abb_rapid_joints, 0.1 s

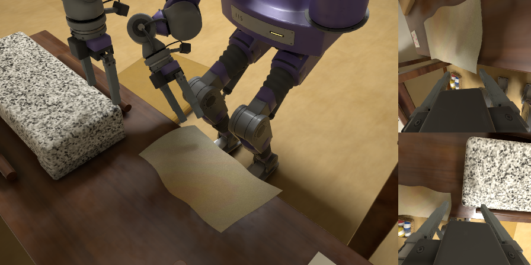R joints -16 35 106 -3 78 16, 533 -9 173, 0 0 -100, 0 -100 0, 80. L joints -30 47 148 -42 102 30, 361 77 41, 0 67 -74, 0 -74 -67, 72. Torso joints 129. Camera 823 565 657, -50 -49 -71, -70 71 0
T_ROB_R: MoveAbsJ [-16.1,35.4,105.9,-3.4,78.5,16.4], vmax, fine, tool0;
T_ROB_R: g_MoveTo 80.0;
T_ROB_L: MoveAbsJ [-29.9,47.0,147.5,-42.4,101.7,30.0], vmax, fine, tool0;
T_ROB_L: g_MoveTo 72.0;
Set_torso [129.4];

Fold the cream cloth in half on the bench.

T_ROB_L: MoveAbsJ [-29.8,47.0,147.5,-42.3,101.6,30.0], vmax, fine, tool0;
